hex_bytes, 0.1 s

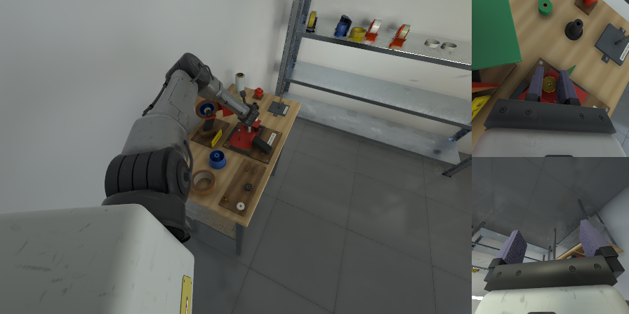R 447 365 -206, 6 99 10, -97 8 -23, 94. L 51 688 756, -2 67 75, 100 -1 3, 25. Base. Head 86 54. Camera 788, 0 81 58, 100 0 0

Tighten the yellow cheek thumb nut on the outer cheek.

8008008008008008000008048058047947FE85C9CE800800800800800
